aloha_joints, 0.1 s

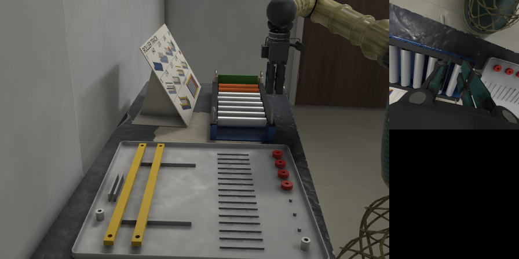R joints 117 71 80 141 -74 -94 -107, 454 -271 915, 1 -1 -100, 7 100 -1, 26. Torso joints 479. Base. Camera 720 989 1335, -1 -91 -41, -100 1 1
[2.041, 1.248, 1.389, 2.463, -1.285, -1.632, -1.864, 0.23, 0.479, 0.000, 0.000, 0.000]

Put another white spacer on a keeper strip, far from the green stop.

[2.033, 1.111, 1.392, 2.460, -1.269, -1.565, -1.744, 0.23, 0.479, 0.000, 0.000, 0.000]
